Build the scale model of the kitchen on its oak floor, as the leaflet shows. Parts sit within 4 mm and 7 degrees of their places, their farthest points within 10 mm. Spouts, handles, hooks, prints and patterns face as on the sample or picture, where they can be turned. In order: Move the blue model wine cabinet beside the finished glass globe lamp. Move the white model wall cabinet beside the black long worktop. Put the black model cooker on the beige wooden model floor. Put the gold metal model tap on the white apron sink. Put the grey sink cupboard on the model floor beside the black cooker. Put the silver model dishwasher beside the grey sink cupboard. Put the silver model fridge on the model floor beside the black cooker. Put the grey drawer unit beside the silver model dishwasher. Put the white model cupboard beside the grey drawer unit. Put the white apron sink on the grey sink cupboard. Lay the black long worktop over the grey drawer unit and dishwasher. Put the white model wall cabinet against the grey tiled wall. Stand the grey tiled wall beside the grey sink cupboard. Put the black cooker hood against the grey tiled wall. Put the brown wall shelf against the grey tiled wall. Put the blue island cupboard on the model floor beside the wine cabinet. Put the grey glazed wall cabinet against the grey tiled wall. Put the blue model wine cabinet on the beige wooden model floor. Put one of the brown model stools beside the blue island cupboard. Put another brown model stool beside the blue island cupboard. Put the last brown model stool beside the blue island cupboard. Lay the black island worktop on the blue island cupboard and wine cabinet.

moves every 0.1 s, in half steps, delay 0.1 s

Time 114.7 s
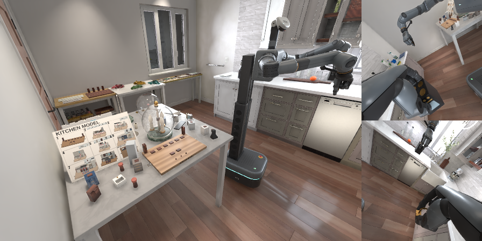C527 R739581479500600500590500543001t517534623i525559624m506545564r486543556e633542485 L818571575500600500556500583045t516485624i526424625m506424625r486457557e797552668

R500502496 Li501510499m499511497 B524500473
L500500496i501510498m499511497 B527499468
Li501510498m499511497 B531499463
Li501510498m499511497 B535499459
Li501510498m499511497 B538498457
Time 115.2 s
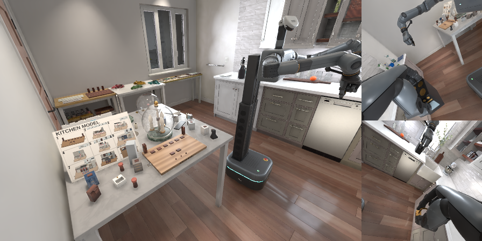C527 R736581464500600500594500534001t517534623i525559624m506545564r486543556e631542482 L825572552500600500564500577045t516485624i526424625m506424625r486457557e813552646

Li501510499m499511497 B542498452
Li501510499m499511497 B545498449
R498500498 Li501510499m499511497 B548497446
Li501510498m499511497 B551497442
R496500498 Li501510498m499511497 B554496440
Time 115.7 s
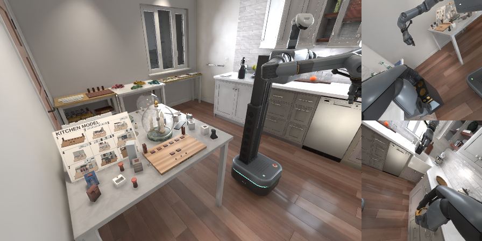C527 R727581440500600500599500517001t517534623i525559624m506545564r486543556e626542476 L830572511500600500576500564045t516485624i526424625m506424625r486457557e834552605

Li501510498m499511497 B556496439
Li501510499m499511497 B558496437
Li501510499m499511497 B561496436
L496498498i501510499m499511497 B564495433
Li501510498m499511497 B565495430
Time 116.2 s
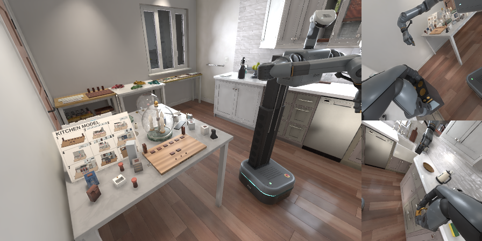C527 R707581412500600500600500493001t517534623i525559624m506545564r486543556e618542471 L824572455500600500590500544045t516485624i526424625m506424625r486457557e851552546

Li501510498m499511497 B566495430
Li501510498m499511497 B568495429
Li501510499m499511497 B569495427
Li501510499m499511497 B569494426
Li501510499m499511497 B570494426
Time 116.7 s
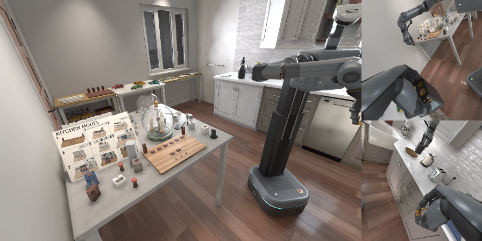C527 R676581385500600500594500465001t517534623i525559624m506545564r486543556e607542467 L800572394500600500598500518045t516485624i526424625m506424625r486457557e852552474

Li501510498m499511497 B570494426
Li501510498m499511497 B570495428
Li501510498m499511497 B570494427
Li501510499m499511497 B569494426
Li501510499m499511497 B569494426
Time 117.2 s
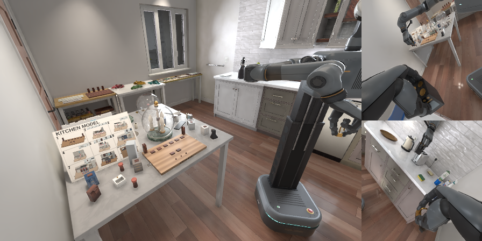C527 R642581368500600500581500442001t517534623i525559624m506545564r486543556e595542465 L764572345500600500600500491045t516485624i526424625m506424625r486457557e832552401

Li501510499m499511497 B568495430
Li501510498m499511497 B567495431
Li501510498m499511497 B566495431
Li501510498m499511497 B564495433
Li501510498m499511497 B562495436
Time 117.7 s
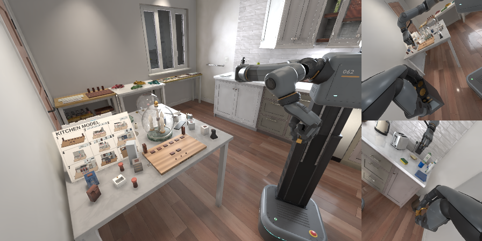C527 R596581361500600500559500419001t517534623i525559624m506545564r486543556e584542468 L705572301500600501592500460045t516485624i526424625m506424625r486457557e792552339

Li501510499m499511497 B560496439
Li501510499m499511497 B558496442
Li501510499m499511497 B556496444
L502498502i501510498m499511497 B553497446
L502498502i501510498m499511497 B550497451
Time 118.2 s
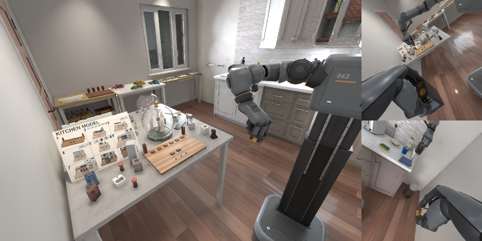C527 R560581367500600500537500407001t517534623i525559624m506545564r486543556e575542473 L650572281500600500579500438045t516485624i526424625m506424625r486457557e744552295

Li501510498m499511497 B547498454
R502498502 Li501510499m499511497 B545498456
Li501510499m499511497 B541498461
L502498502i501510499m499511497 B538499464
Li501510498m499511497 B534499468
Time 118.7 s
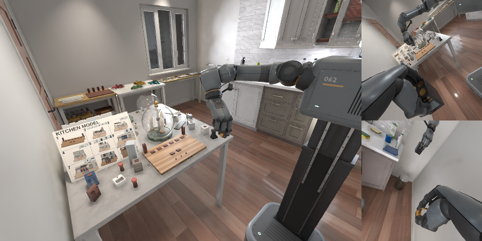C527 R533581376500600500518500402001t517534623i525559624m506545564r486543556e569542478 L605572275500600500565500424045t516485624i526424625m506424625r486457557e700552271

Li501510498m499511497 B531499471
R504498502 L504498502i501510498m499511497 B527499474
Li501510499m499511497 B523500480
Li501510499m499511497 B519500484
R504498498 L506498500i501510499m499511497 B515500486
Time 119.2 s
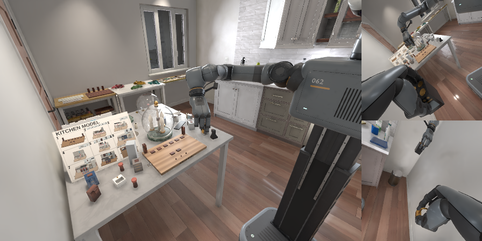C527 R517581385500600500506500400001t517534623i525559624m506545564r486543556e565542481 L576572275500600500556500417045t516485624i526424625m506424625r486457557e670552260

Li501510498m499511497 B511500488
Li501510498m499511497 B507500493
Li501510498m499511497 B503500496
Li501510499m499511497
Li501510499m499511497
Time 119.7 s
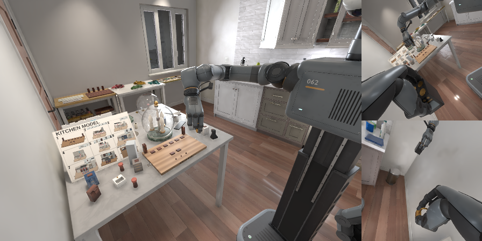C527 R512581387500600500503500400001t517534623i525559624m506545564r486543556e563542481 L568572275500600500553500415045t516485624i526424625m506424625r486457557e662552257

Li501510499m499511497
Rt502506498i499493497 Li501510498m499511497
Li501510498m499511497
Li501510498m499511497
Li501510499m499511497
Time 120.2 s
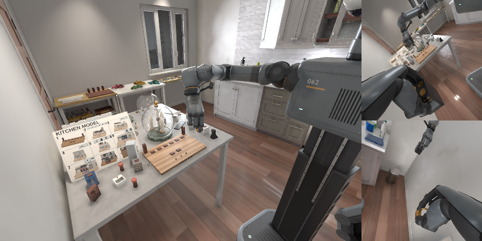C527 R513581387500600500502500400002t517534623i525559624m506545564r486543556e563542482 L568572276500600500553500415045t516485624i526424625m506424625r486457557e661552257

Li501510499m499511497
Li501510499m499511497
Li501510498m499511497
Li501510498m499511497
Li501510498m499511497
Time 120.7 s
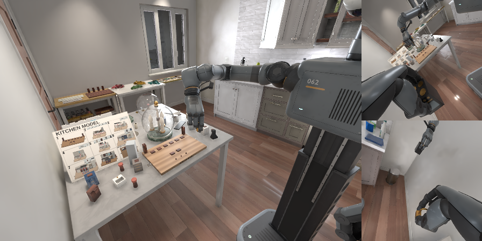C527 R513581387500600500502500400002t517534623i525559624m506545564r486543556e563542482 L568572276500600500553500415045t516485624i526424625m506424625r486457557e661552257

Li501510499m499511497
Li501510499m499511497
Li501510499m499511497
Li501510498m499511497 B500500498
Li501510498m499511497 B502500494
